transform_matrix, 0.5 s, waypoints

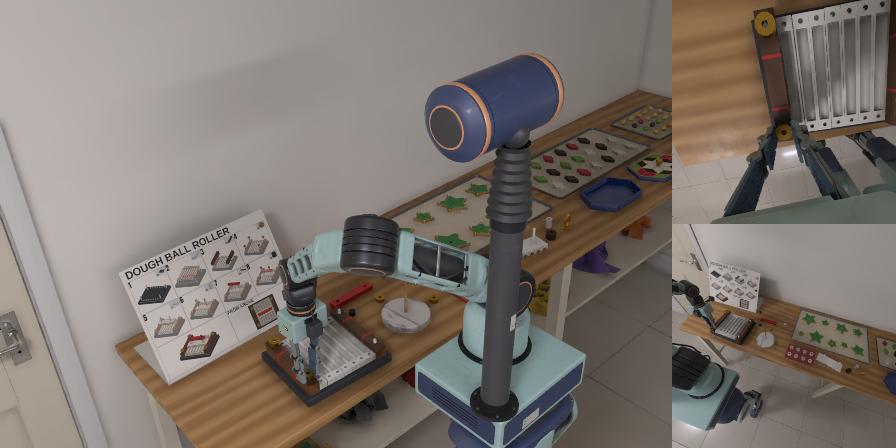R 356 254 83, 0 1 -100, 3 -100 -1, 25. Base. Camera -659 923 1210, 68 -52 -52, -64 -77 -6
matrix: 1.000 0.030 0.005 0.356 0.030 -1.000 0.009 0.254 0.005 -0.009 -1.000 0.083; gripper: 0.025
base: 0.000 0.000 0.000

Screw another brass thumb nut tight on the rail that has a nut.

matrix: 1.000 0.023 0.004 0.357 0.023 -1.000 0.009 0.255 0.004 -0.009 -1.000 0.082; gripper: 0.037
